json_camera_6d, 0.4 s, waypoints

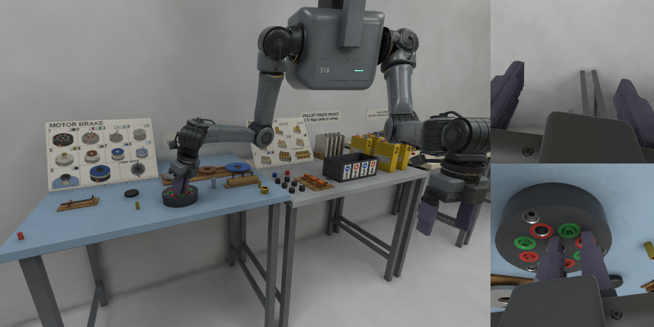R -236 92 827, -31 83 46, -52 26 -82, 20. L 453 142 522, 0 95 31, -99 5 -16, 94. Base. Camera 1238, 0 -95 -31
{"right": {"position": [-0.236, 0.092, 0.827], "rotation": [0.797, 0.492, -0.349, -0.517, 0.259, -0.816], "gripper": 0.020}, "left": {"position": [0.453, 0.142, 0.522], "rotation": [0.167, 0.302, -0.939, -0.986, 0.051, -0.159], "gripper": 0.094}, "base": [0.000, 0.000, 0.000]}

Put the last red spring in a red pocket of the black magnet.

{"right": {"position": [-0.350, 0.049, 0.746], "rotation": [0.873, 0.476, -0.106, -0.240, 0.228, -0.944], "gripper": 0.034}, "left": {"position": [0.453, 0.142, 0.522], "rotation": [0.167, 0.302, -0.939, -0.986, 0.051, -0.159], "gripper": 0.094}, "base": [0.000, 0.000, 0.000]}
